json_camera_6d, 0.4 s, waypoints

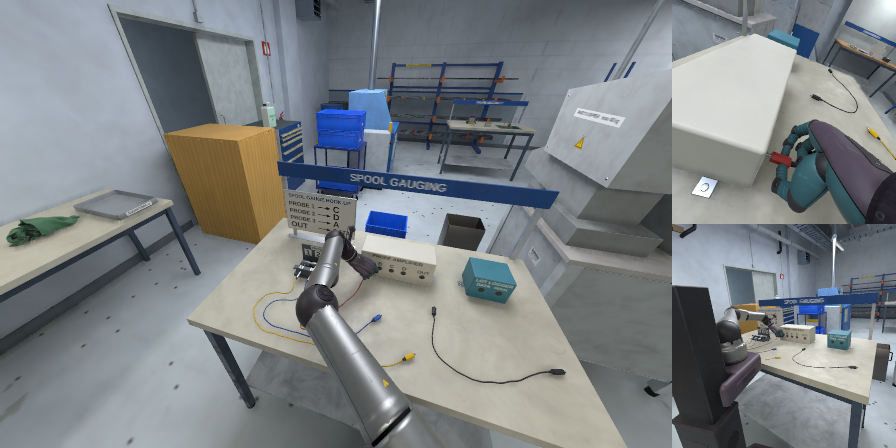R 131 211 962, 13 65 75, 90 23 -36, 3, tips 19 33 106, 21 58 108, 6 45 63, -10 43 56, -22 42 51. Base. Camera 745, 0 -83 -55
{"arm": {"position": [0.131, 0.211, 0.962], "rotation": [0.407, -0.725, 0.555, 0.904, 0.233, -0.359], "gripper": 0.003, "thumb": [0.019, 0.033, 0.106], "index": [0.021, 0.058, 0.108], "middle": [0.006, 0.045, 0.063], "ring": [-0.010, 0.043, 0.056], "little": [-0.022, 0.042, 0.051]}, "base": [0.000, 0.000, 0.000]}

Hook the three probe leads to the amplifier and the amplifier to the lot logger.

{"arm": {"position": [0.135, 0.201, 0.974], "rotation": [0.445, -0.715, 0.539, 0.884, 0.257, -0.389], "gripper": 0.000, "thumb": [0.021, 0.046, 0.100], "index": [0.021, 0.046, 0.101], "middle": [0.006, 0.045, 0.063], "ring": [-0.010, 0.043, 0.056], "little": [-0.021, 0.041, 0.052]}, "base": [0.000, 0.000, 0.000]}
